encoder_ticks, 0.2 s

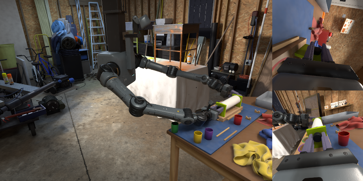R joints 62 25 -73 54 -6 35 -117, 751 -44 93, 48 88 -1, 88 -48 -2, 29. L joints 67 20 -57 35 -19 8 -37, 876 189 93, 85 -46 -26, 23 -13 97, 27. Torso joints 239. Base. Camera 714 -1171 613, -41 84 -35, 90 42 -4
2757,2335,1223,2661,1979,2450,715,29,2815,2272,1397,2449,1832,2144,1633,27,239,0,0,2048

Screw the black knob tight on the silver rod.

2730,2321,1311,2651,1887,2446,928,0,2815,2271,1397,2448,1833,2144,1632,1,239,0,0,2048
